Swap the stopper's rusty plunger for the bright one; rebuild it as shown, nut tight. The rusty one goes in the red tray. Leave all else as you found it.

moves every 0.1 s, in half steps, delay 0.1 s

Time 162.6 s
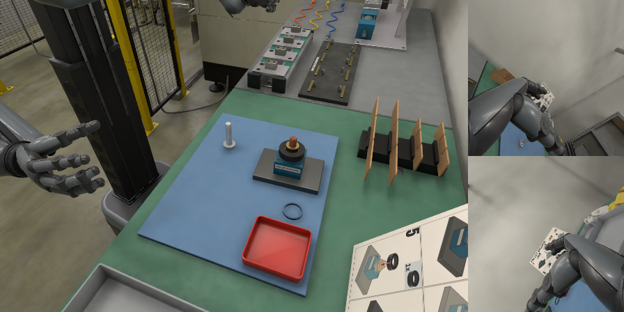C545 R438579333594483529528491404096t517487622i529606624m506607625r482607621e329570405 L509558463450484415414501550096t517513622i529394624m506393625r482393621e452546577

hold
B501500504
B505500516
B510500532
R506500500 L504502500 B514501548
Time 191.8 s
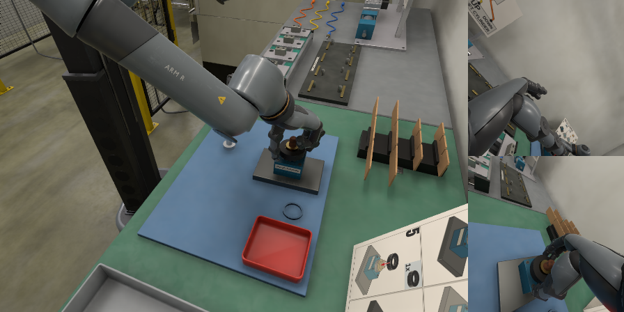C545 R527610361500600500594500534062t517507624i527586625m506586625r487540566e438507340 L521557511493484402400501507096t517513622i529394624m506393625r482393621e419546587

R500500502500524500500
R500500502500524500500
R500500504500526500500
R500498504502524500500
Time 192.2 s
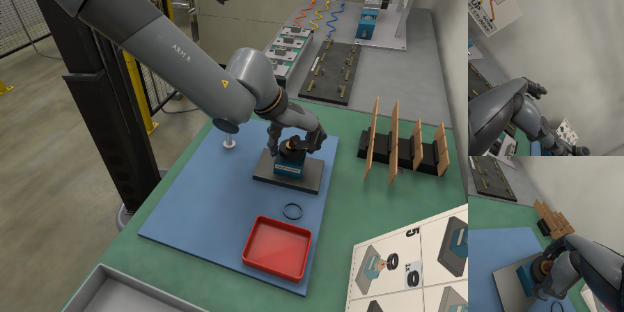C545 R527610362500600500599500515062t517507624i527586625m506586625r487540566e443500342 L521557511493484402400501507096t517513622i529394624m506393625r482393621e419546587

R502494502502524500500e530460516
R502498498500528500500e516484508
R498502492498532500500e504496502
R492506494498532502500e500498500
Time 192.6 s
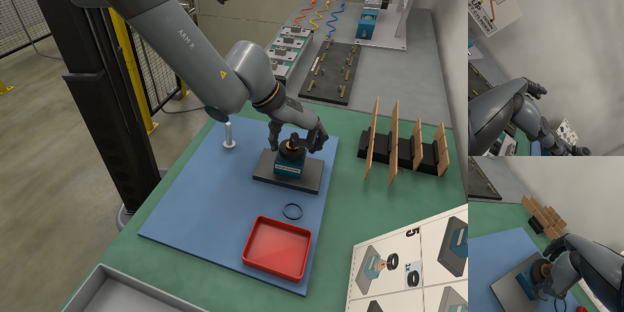C545 R528609362501600501600499494062t517507624i527586625m506586625r487540566e447495344 L521558511493484402400501507096t517513622i529394624m506393625r482393621e419546587

R496502500498532502500e506500502
R500502502498532500500
R502500502498532500500e510508502
R500500502500538500500
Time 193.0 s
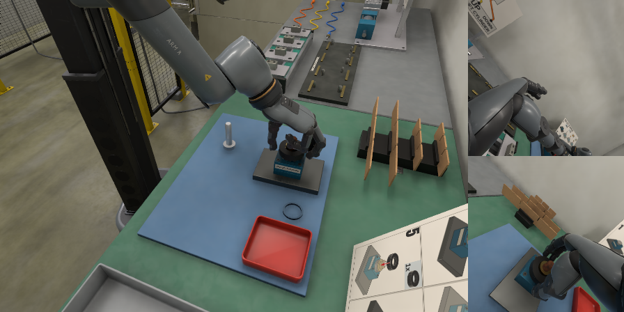C545 R527609362500600500595500470062t517507624i527586625m506586625r487540566e448495345 L521557511493484402400501507096t517513622i529394624m506393625r482393621e419546587

R500500500500564500500e518522502
R500500500500592500500e524540500
R498502502500604500500e542546508
R500502502500608500500
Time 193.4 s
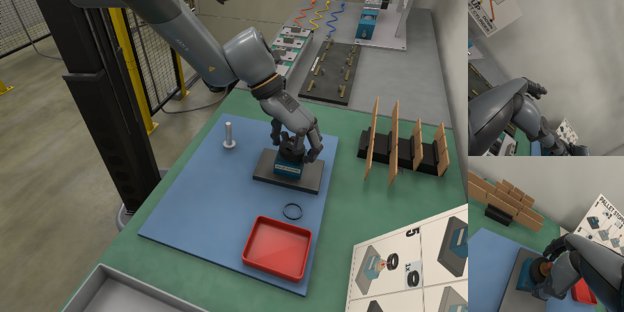C545 R527609362500600501566500425062t517507624i527586625m506586625r487540566e454502345 L521557511493484402400501507096t517513622i529394624m506393625r482393621e419546587

R502502502500608502500
R502500502500606502500
R502498502498590500500e556516533
R502498502498572500500
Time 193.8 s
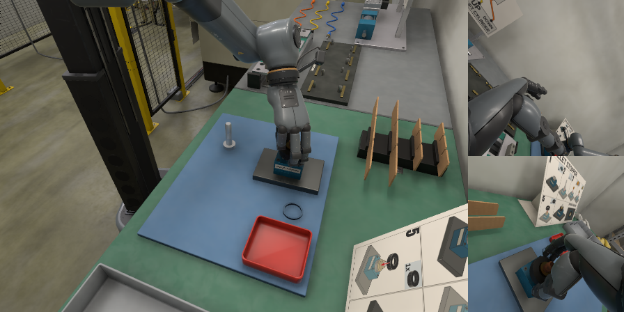C545 R527610362500600501493501400062t517507624i527586625m506586625r487540566e467507352 L521558511493484402400501506096t517513622i529394624m506393625r482393621e419546587

R502498500500550500500
R500500500500530500500
R502500498500514500500
hold
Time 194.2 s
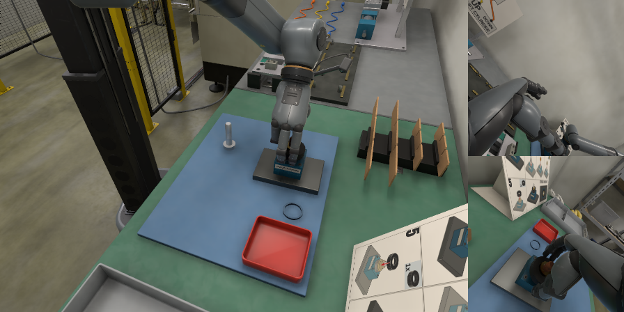C545 R527610362500600500461500408062t517507624i527586625m506586625r487540566e471509354 L521557511493484402400501506096t517513622i529394623m506393625r482393621e419546587

hold
hold
Rt500505500i499494500m500494500
Rt500510500i499489500m500489500
Rt500511500i499489500m500489500
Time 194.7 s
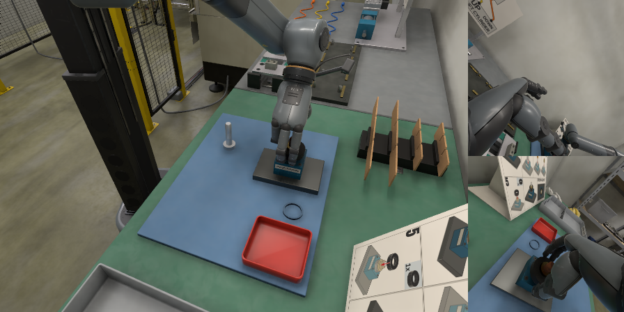C545 R527610362500600500461500408056t517510624i527582625m506582625r487540566e471509354 L521558511493484402400501507096t517513622i529394624m506393625r482393621e419546587

Rt500498500i500501500m500498500
Rt501510499i500496499m500496498r500500499
R500500502t502522497i499490499m500491497r500500497
Rt502532494i499485498m500486496
Rt502530494r500500497
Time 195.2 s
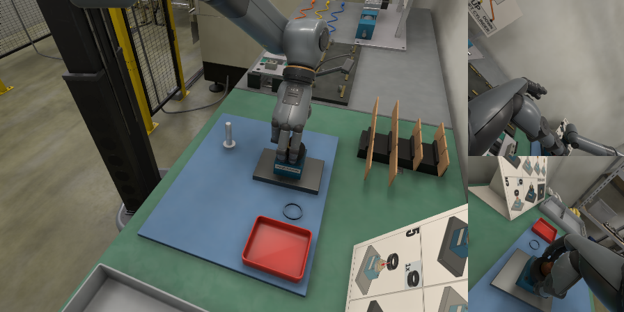C545 R527610362500600500461500408050t517513624i526579625m506579624r487540564e471509354 L521557511493484402400501507096t517513622i529394624m506393625r482393621e419546587

R500498500500490500500t502531493i499483497m500484496r500500497
R498498500500472500500r500500497
R498500500500446500500r500500497
R498500498500420500500e460482474
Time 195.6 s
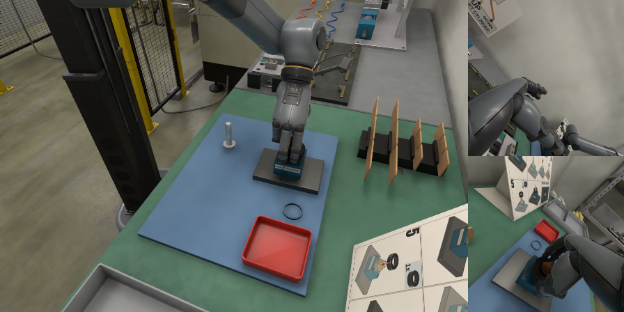C545 R527610362500600500475500403049t516514624i526579625m506579624r487540561e468508352 L521558511493484402400501507096t517513622i529394624m506393625r482393621e419546587

R498498498498402500500r500501498
R498498498500398498500
R498500498500398498500e430478469
R498498498500398500500t503531493r500501498
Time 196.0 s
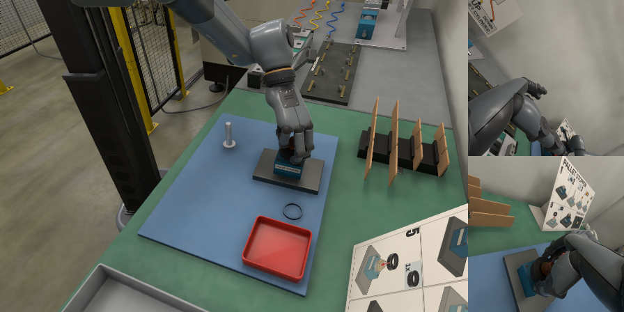C545 R527609362500600500545500410049t516513624i526578625m506578624r487541558e455503345 L521558511493484402400501507096t517513622i529394624m506393625r482393621e419546587

R498498500500396500500
R498500498500396498500
R498498498500398498500
R498498496500398500500
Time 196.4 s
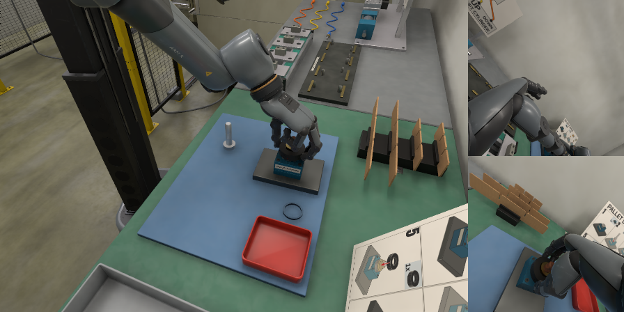C545 R527609362500600500594500467049t517513624i526579625m506578625r487542556e442501342 L521557511493484402400501507096t517513622i529394624m506393625r482393621e419546587

R498498496500396500500
R498498496500398500500
R498498496502398500500
R498498496502398500500
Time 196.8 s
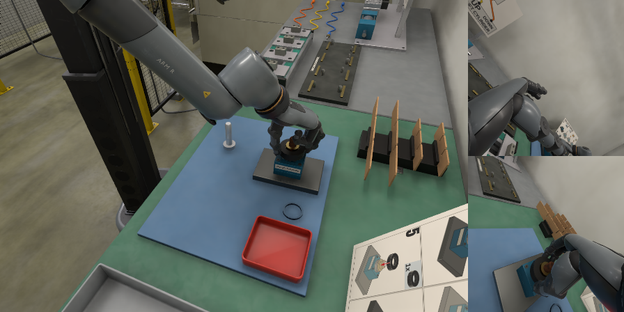C545 R527609362500600499591500542049t517513624i526579625m506578625r487542556e442504341 L521558511493484402400501506096t517513622i529394624m506393625r482393621e419546587

R498498496500398500500
R500498496500398500500
R500498496500398502500
R500498498500398502500
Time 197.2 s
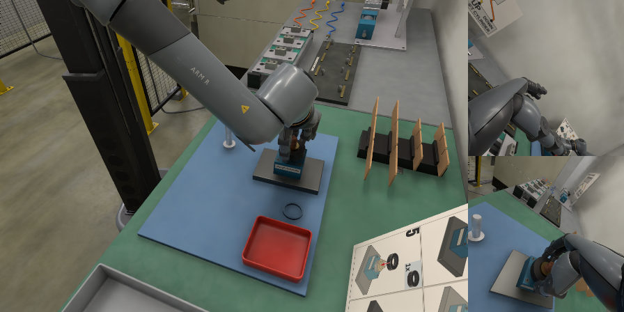C545 R527609362501600500535500594049t517514624i526579625m506579625r487542556e455510345 L521558511493484402400501506096t517513622i529394624m506393625r482393621e419546587

R500498498498398500500
R502498498498398500500
R502498498498406502500
R502496498498422502500
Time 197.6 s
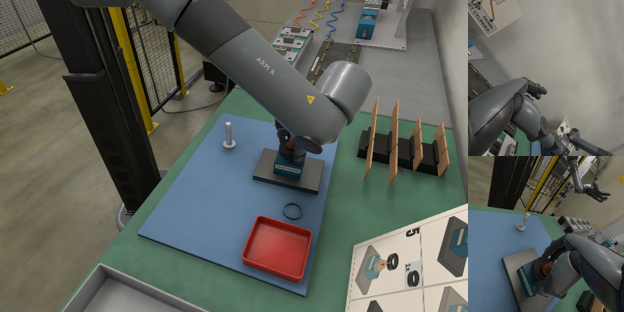C545 R527609362501600500461500592049t516514624i526579625m506579625r487542556e470517353 L521557511493484402400501506096t517513622i529394624m506393625r482393621e419546587

R502494500500442502500
R502490500500460502500e526494524
R500492500498478500500
R500496500498492500500
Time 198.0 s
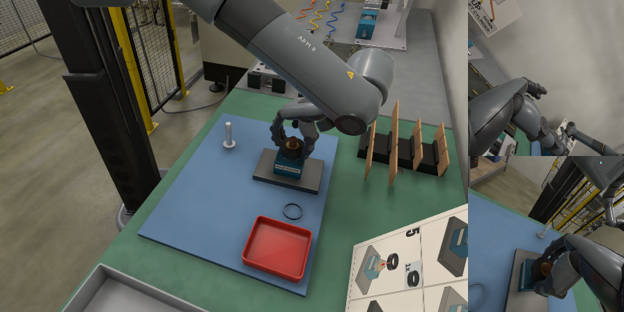C545 R527608361500600500428500570049t516514624i526579625m506579625r487542556e475516358 L521558511493484402400501507096t517513622i529394624m506393625r482393621e419546587

hold
hold
hold
Rt504528494i499484497m500485496r500501500
Rt503526495i499485497m500486496e502490504
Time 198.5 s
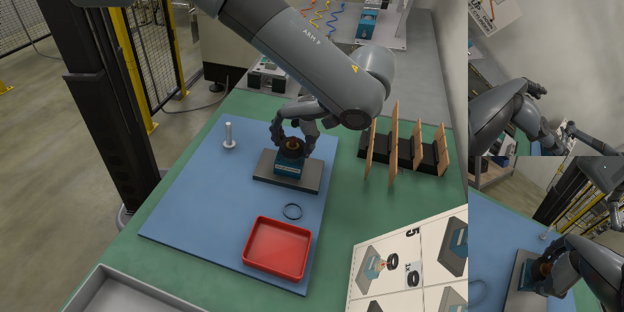C545 R527608362500600500427500569049t516514624i526579625m506579625r487542556e476516358 L521557511493484402400501507096t517513622i529394624m506393625r482393621e419546587

Rt503524496i499486498m500487497
R500496502500502500500t502523496i499487498e508488504
R500494500500508500500i499488498m500488497
R502492500500520500500t502523496m500489497
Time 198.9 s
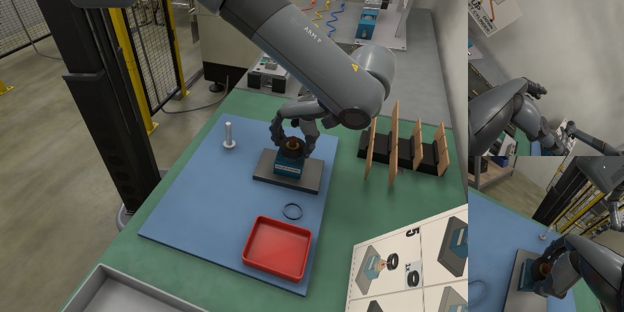C545 R527607362500600500428500570049t517513624i526578625m506578625r486543556e477514359 L521557511493484402400501507096t517513622i529394624m506393625r482393621e419546587

R500490498500544500500t502522496
R498490498500566498500
R496490498502586498500t502522497
R498488500502600498500i499489499
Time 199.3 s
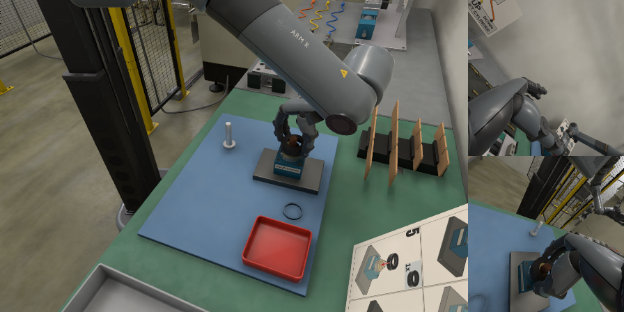C545 R528606362500600499459501591049t517512623i526578625m506578624r486543556e468511352 L521558511493484402400501507096t517513622i529394623m506393625r482393621e419546587

R498488500502604500500t502522497
R498488500502604500500
R498488500502604498500
R500488500502606498500
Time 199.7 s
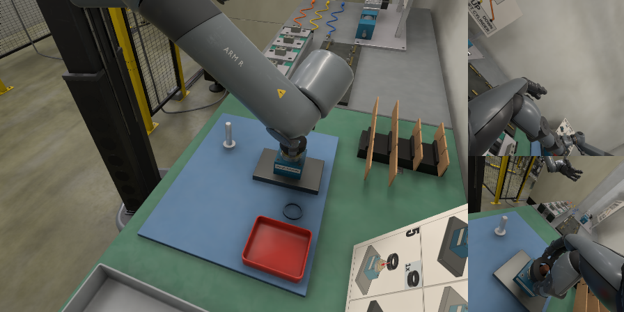C545 R527603361499600499536501593049t517512624i526578625m506578624r486543556e450504343 L521557511493484402400501507096t517513622i529394624m506393625r482393621e419546587

R498490500500606498500
R498490502500598498500e448466495
R500490502502572498500e472472500
R500492502500550498500e492478504
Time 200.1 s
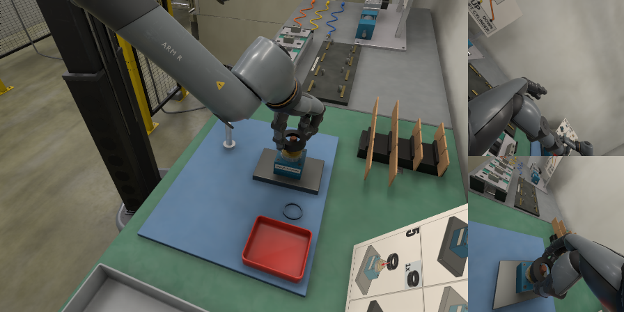C545 R527601362500600500589500545049t517512624i526578625m506578624r486543556e439497342 L521557511493484402400501507096t517513622i529394624m506393625r482393621e419546587

R500496502500540500500
R502496502500536500500
R504494500500536498500e502486504
R500494500500544498500e488500498
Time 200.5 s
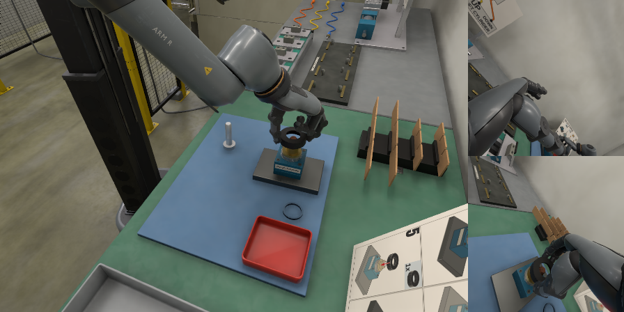C545 R528600362501600500599499516049t517512624i526578625m506578624r486543556e439493343 L521557511493484402400501507096t517513622i529394624m506393625r482393621e419546587

R494496500500560502500e488508496
R496486502500554502500
R500474508498528502500e484502496
R508470526498510500500e494506498
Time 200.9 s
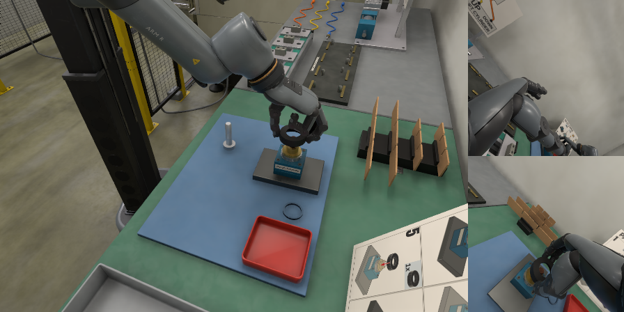C545 R527598362500600501598500479049t517512624i526578625m506578624r486543556e436494342 L521557511493484402400501507096t517513622i529394624m506393625r482393621e419546587

R515478552500506500500e514506500
R525490576500510500500e542512504
R529502588498514500500
R527522584500516500500
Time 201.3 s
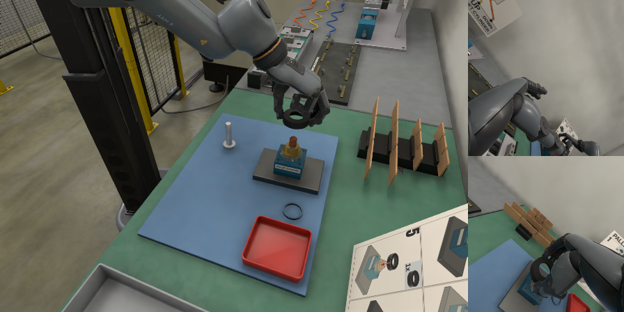C545 R531594374500600500596500472049t517512624i526578625m506578624r486543556e444496343 L521557511493484402400501507096t517513622i529394624m506393625r482393621e419546587

R521548566500516500500
R512574540500516500500
R504592518500516500500t501521497m500490498
R500594506500514498500e548556520
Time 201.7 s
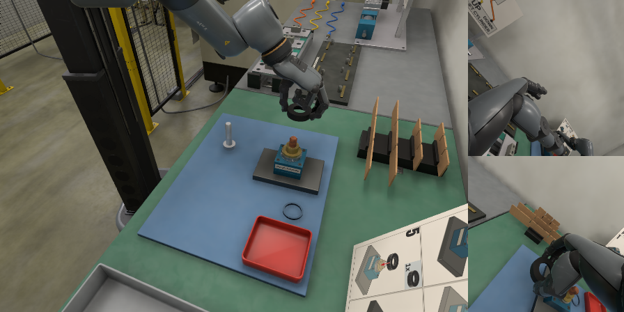C545 R535607387499600500592500460049t517512624i526578625m506578624r486543556e460506348 L521558511493484402400501506096t517513622i529394624m506393625r482393621e419546587

R500580502500510498500e536546516
R500560500e526536514
R500542500500502500500e516526510
R498526500
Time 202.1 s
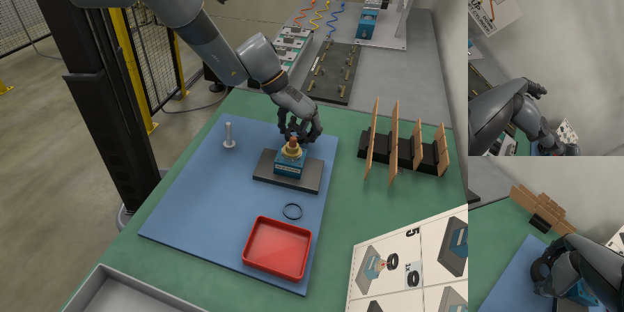C545 R535623387500600500589500454049t517512624i526578625m506578625r486543556e466514351 L521558511493484402400501507096t517513622i529394623m506393625r482393621e419546587

hold
hold
hold
hold
R500502500
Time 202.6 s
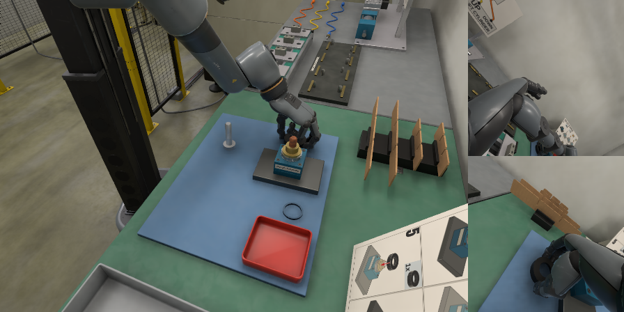C545 R535625387500600500589500454049t517512624i526578625m506578625r486543556e467515351 L521557511493484402400501507096t517513622i529394623m506393625r482393621e419546587

R500506500
R500508500
R500508500
R500500500
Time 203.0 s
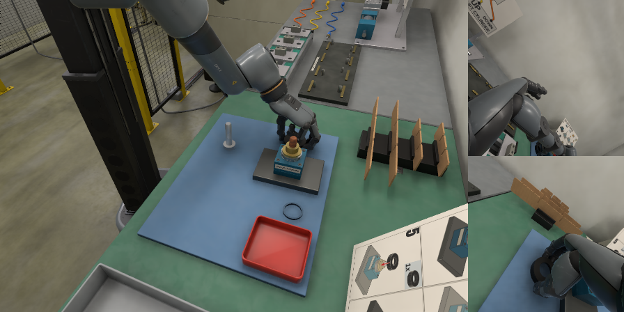C545 R535626387500600500589500454049t516512624i526578625m506578625r486543556e467516351 L521557511493484402400501507096t517513622i529394624m506393625r482393621e419546587

hold
hold
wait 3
Rt502519497i499490498m500491498
Rt501509499i500496499m500496499
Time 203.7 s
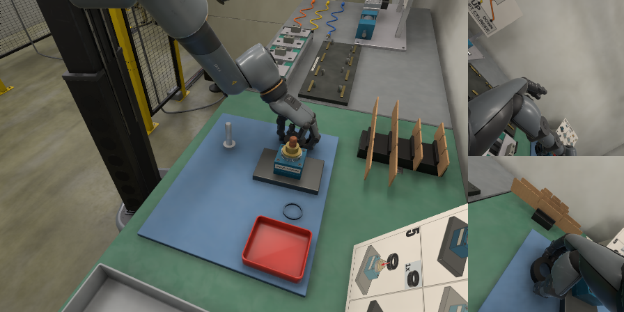C545 R535626387500600500589500454051t516511623i526578625m506578625r486543556e467516351 L521557511493484402400501507096t517513622i529394624m506393625r482393621e419546587

Rt500499500i500501500m500501500
hold
Rt500499500i500502500m500502500
Rt500499500i500502500m500502500
Rt500497500i500504500m500504500
Rt500494500i501507500m500507500r500498504
Rt500497500m500505500r500499505
Ri500503500m500503500r500500506
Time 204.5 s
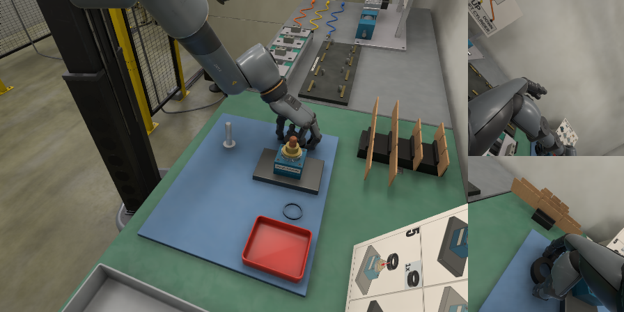C545 R535626387500600500589500454063t516506624i527586625m506585625r487541559e467516351 L521557511493484402400501507096t517513622i529394624m506393625r482393621e419546587

R500498500r500499506
R500486500
R500466500r500499503
R500440496500508500500
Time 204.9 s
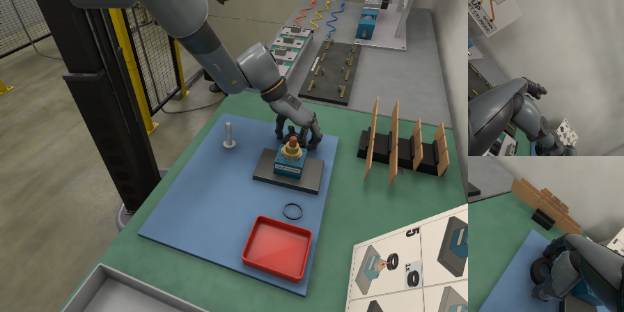C545 R535624387500600500589500454065t516506623i527587625m506587625r487540565e466514350 L521558511493484402400501507096t517513622i529394624m506393625r482393621e419546587

R498418494500516500500
R494408486500522500500e472448488
R490408474500526500500e466448488
R486426456500528502500e458458484
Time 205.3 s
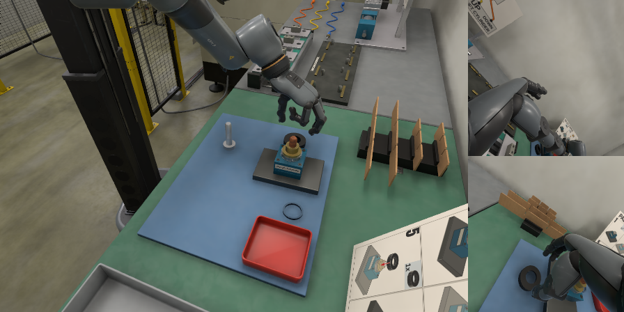C545 R534606385501600500582499443065t516506623i527587625m506587625r487540566e459503347 L521558511493484402400501507096t517513622i529394624m506393625r482393621e419546587

R481450440500526502500e456470484
R477474428500524500500e454480484
R475490420500522500500
R479498430500518500500
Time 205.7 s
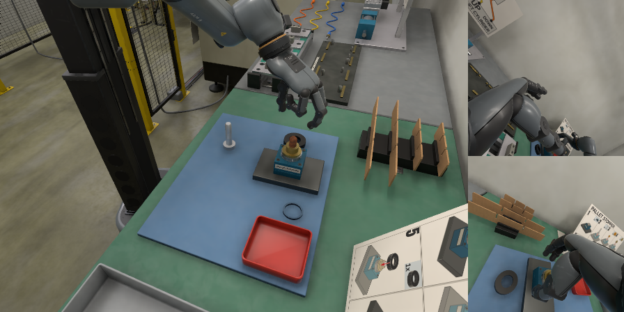C545 R530597371500600500570500428065t516506623i527587625m506587625r487540566e449499344 L521558511493484402400501507096t517513622i529394624m506393625r482393621e419546587

R483500448500512500500
R490500472
R498500490
hold
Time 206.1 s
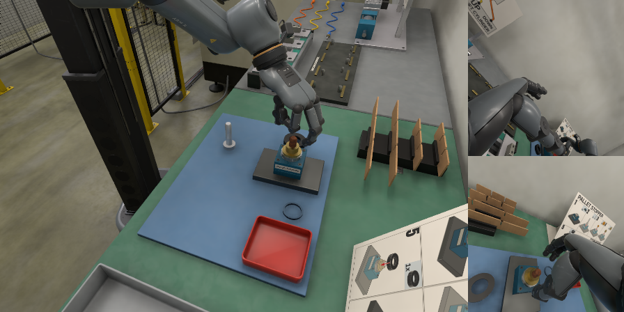C545 R527596362500600501564500423065t516506623i527587625m506587625r487540566e444498343 L521557511493484402400501507096t517513622i529394624m506393625r482393621e419546587

hold
R502518500t501502500i500499500m500499500
R504534500t501507500i499494500m500493500
R502542502t500512500i499488500m500488500
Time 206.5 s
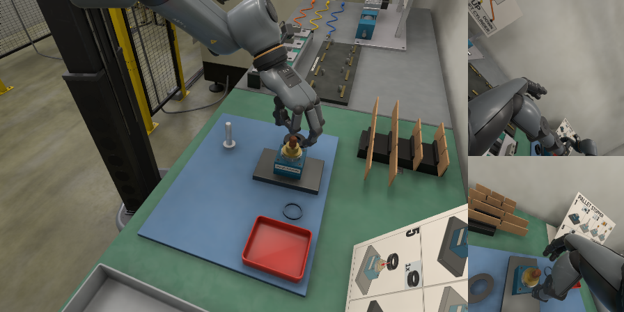C545 R527599362500600500564500423063t517507623i527587625m506586625r487540566e447500343 L521557511493484402400501507096t517513622i529394624m506393625r482393621e419546587

R502542502t500511500i499489500m500489500
R500536500t500505500i500499500m500498500
R500526500t500499500i500498500m500498500
R498514500t500498500i500499500m500499500
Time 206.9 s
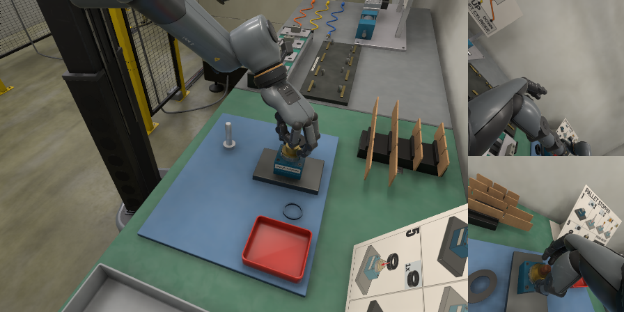C545 R528607362500600500564500423043t517518624i526577625m506576625r487540566e450503344 L521558511493484402400501506096t517513622i529394624m506393625r482393621e419546587

Rt500506499i500494499m500495499r500500499
Rt500502500i500498500m500499500r500500501
Rt500504500i500498500m500498500r500500501
Rt500501500i500498500m500498500
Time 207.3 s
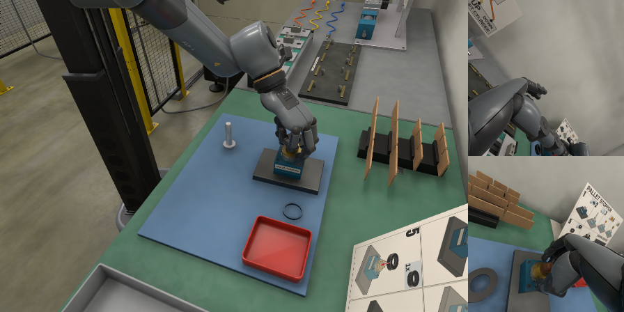C545 R527608362500600500564500423036t517520623i526573625m506573624r487540567e450504344 L521557511493484402400501507096t517513622i529394624m506393625r482393621e419546587

Rt500507500i499493500m500492500
Rt500511500i499489500m500489500
Rt500511500i500495500m500495500
Rt500498500i499495500m500501499
Rt501505498i500497499m500495498r500500499
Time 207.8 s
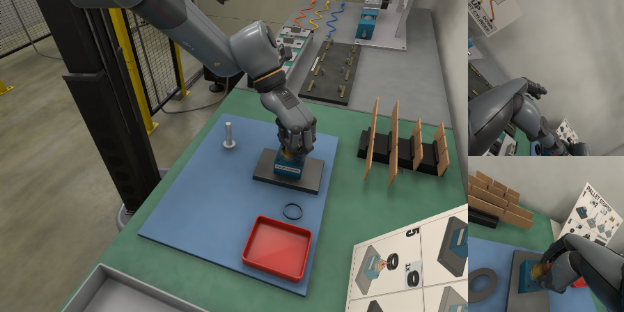C545 R527608362500600500564500423023t517526624i525565625m506567626r487540567e450504344 L521557511493484402400501507096t517513622i529394624m506393625r482393621e419546587

Rt501513496i499493498m500491497r500500497
hold
Ri500495498r500500497
Rr500500497
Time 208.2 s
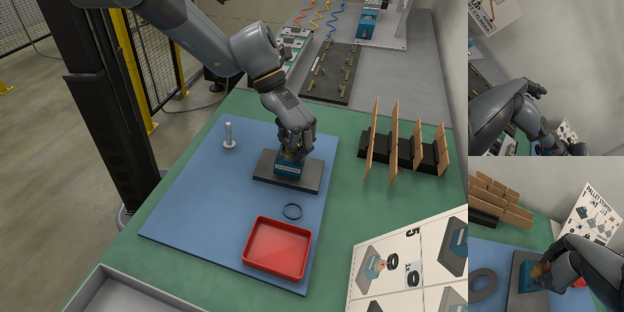C545 R527608362501600500564500423022t517526623i525564625m506567625r487540564e450504344 L521557511493484402400501507096t517513622i529394624m506393625r482393621e419546587

Rr500500497
Rr500500497
hold
R500498500r500500497
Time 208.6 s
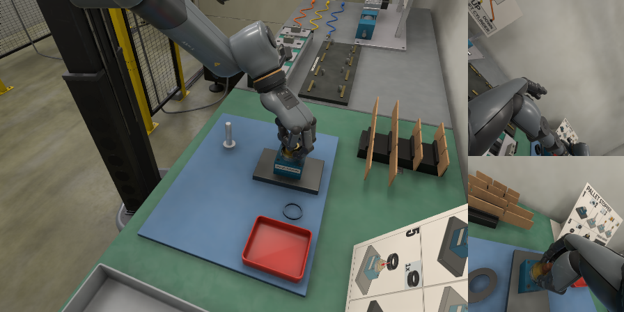C545 R527608362500600500564500423022t517527623i525564624m506567625r487540561e450504344 L521557511493484402400501507096t517513622i529394623m506393625r482393621e419546587

R500484500e498486502
R500466500
R500456502t502513497m500491497r500501499
R500454500t502514496i499493498
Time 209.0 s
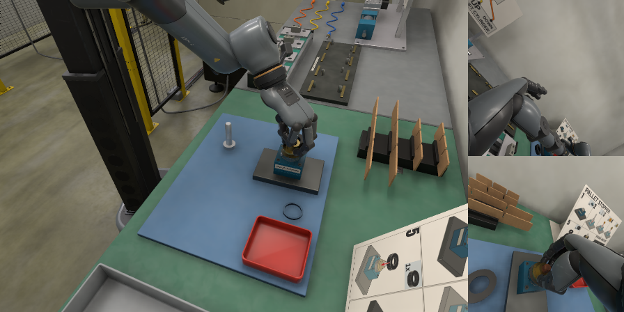C545 R527604362500600500564500423022t516527623i525564624m506566625r487540558e448500343 L521558511493484402400501507096t517513622i529394624m506393625r482393621e419546587

R498454498t502515496m500490496r500501499
R494458494500502500500t502516496i499492498m500489496r500501499
R480466478500506500500t503516495i499490497m500495497r500501499
R462476456500512502500t503518495i499488497m500494498r500501499
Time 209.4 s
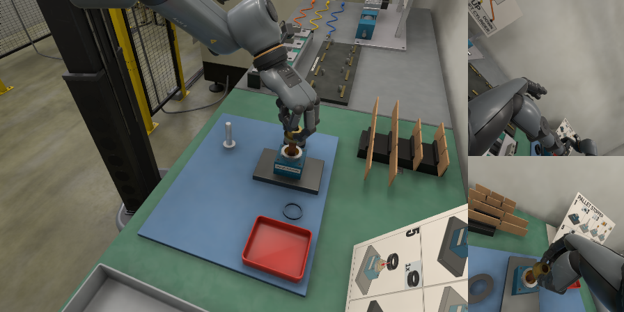C545 R527595361501600500564500423018t516528623i525565624m506562624r487542557e441497342 L521558511493484402400501507096t517513622i529394624m506393625r482393621e419546587

R445490439500518502500
R437504431500524500500
R443530439500526500500
R458554452500526500500
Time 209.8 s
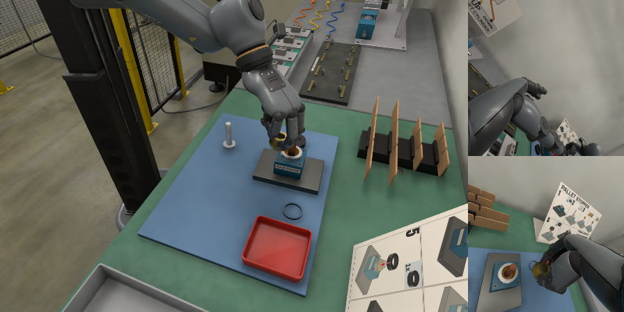C545 R515594348500600500551500414018t517529623i525565625m506562624r486543556e430496341 L521557511493484402400501507096t517513622i529394624m506393625r482393621e419546587

R478580472500524502500
R492594488500524502500
R498590498498520500500
R498574500498514500500
